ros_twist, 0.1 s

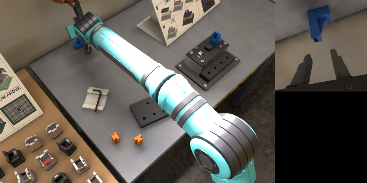R 1080 -284 107, 72 -32 -62, 41 91 0, 38. Camera 428 200 823, 32 -44 -84, -81 -59 0

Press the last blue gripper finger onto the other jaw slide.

twist: {linear: {x: -0.002, y: 0.001, z: -0.003}, angular: {x: 0.00, y: 0.00, z: 0.00}}
gripper: {position: 0.038}
